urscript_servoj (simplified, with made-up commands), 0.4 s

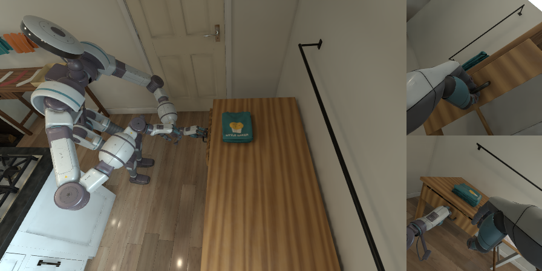R joints 78 64 -70 137 20 -68 70, 607 -169 896, 23 5 -97, 96 16 24, 41, tips 21 27 153, 30 89 155, 6 89 155. L joints 64 25 -82 88 -56 -68 108, 780 -15 694, 81 0 -58, -58 0 -81, 0, tips 20 -51 152, 31 -61 153, 7 -61 151. Torso joints 433. Base. Camera 972 -859 1886, -14 57 -81, 99 8 -12
right: servoj([1.3546, 1.1091, -1.2147, 2.3949, 0.3569, -1.1890, 1.2152])
right: rq_move(167)
right: set_thumb([0.021, 0.027, 0.153])
right: set_index([0.030, 0.089, 0.155])
right: set_middle([0.006, 0.089, 0.155])
left: servoj([1.1214, 0.4294, -1.4271, 1.5339, -0.9849, -1.1938, 1.8782])
left: rq_move(255)
left: set_thumb([0.020, -0.051, 0.152])
left: set_index([0.031, -0.061, 0.153])
left: set_middle([0.007, -0.061, 0.151])
set_torso([0.433])
set_base([0.000, 0.000, 0.0000])

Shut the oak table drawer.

right: servoj([1.3544, 1.1088, -1.2148, 2.3941, 0.3571, -1.1882, 1.2151])
right: set_thumb([0.021, 0.028, 0.153])
right: set_index([0.030, 0.088, 0.155])
right: set_middle([0.006, 0.088, 0.155])
left: servoj([1.1313, 0.4211, -1.4167, 1.5107, -0.9751, -1.1726, 1.8809])
left: set_thumb([0.025, -0.077, 0.141])
left: set_index([0.029, -0.047, 0.146])
left: set_middle([0.007, -0.060, 0.150])
set_base([0.000, 0.000, 0.0002])
